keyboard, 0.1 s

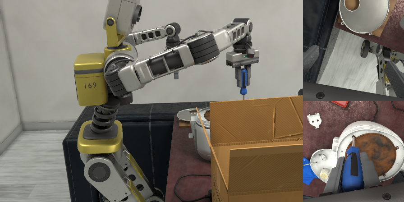R 307 496 1549, 3 100 1, -93 3 -36, 24. L 73 576 2020, 0 100 0, 6 0 -100, 110. Base. Camera 817, -2 33 94, 100 7 0

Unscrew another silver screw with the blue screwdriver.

R> q12 x24
